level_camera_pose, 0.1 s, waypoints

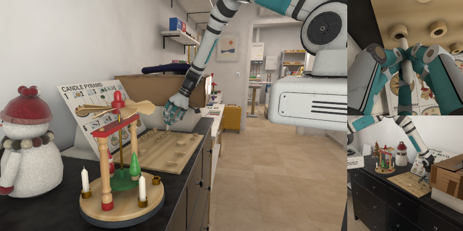R -23 260 1022, -48 88 1, -84 -46 -29, 10, tips 0 -12 146, 12 -4 146, 8 11 146, -8 10 147, -11 -3 146. Base. Camera 1291, 0 22 98, 100 0 0
R494565505452588501416454471010t500500500i500500500m500500500r500500500l500500500 B500500500

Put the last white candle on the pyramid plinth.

R494563500452588501416454471000t500513493i481506488m489485489r512484488l517506488 B499500500
